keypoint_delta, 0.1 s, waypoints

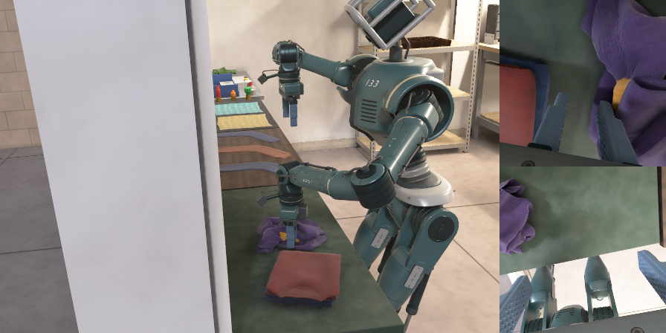R 109 431 1642, 0 100 0, -13 0 99, 110. L 84 713 1329, 0 100 0, 23 0 97, 30. Base. Camera 1555, -2 34 94, 100 5 0

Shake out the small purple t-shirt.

L501506503501499504501501504 B500500500
